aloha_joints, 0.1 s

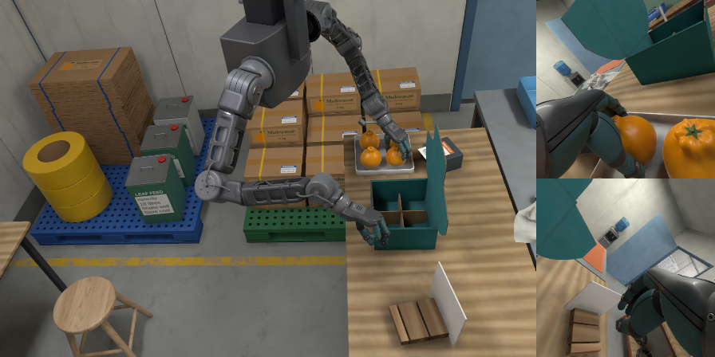R joints -6 51 5 115 30 -49 9, 557 -434 1128, 37 -20 -91, 92 18 34, 14, tips 15 32 124, 24 61 126, 7 61 125, -10 40 66. L joints -2 48 -46 115 -6 -39 52, 407 167 904, 17 -7 -98, -93 33 -19, 70, tips 15 1 125, 24 -86 126, 6 -84 125, -10 -41 59. Torso joints 542. Base. Camera 860 -1213 2227, -46 55 -69, 85 51 -15
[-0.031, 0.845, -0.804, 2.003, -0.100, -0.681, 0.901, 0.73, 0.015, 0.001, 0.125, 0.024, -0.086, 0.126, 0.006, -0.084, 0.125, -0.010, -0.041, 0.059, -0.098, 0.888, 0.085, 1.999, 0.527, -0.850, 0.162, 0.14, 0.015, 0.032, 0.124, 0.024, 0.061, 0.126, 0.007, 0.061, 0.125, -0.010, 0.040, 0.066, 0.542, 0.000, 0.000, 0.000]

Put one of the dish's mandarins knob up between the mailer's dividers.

[-0.016, 0.867, -0.814, 2.031, -0.087, -0.701, 0.911, 0.57, 0.015, -0.013, 0.127, 0.023, -0.079, 0.125, 0.006, -0.076, 0.124, -0.010, -0.042, 0.058, -0.096, 0.888, 0.083, 1.999, 0.528, -0.852, 0.162, 0.15, 0.015, 0.032, 0.124, 0.024, 0.062, 0.126, 0.007, 0.061, 0.125, -0.010, 0.040, 0.065, 0.541, 0.000, 0.000, 0.000]
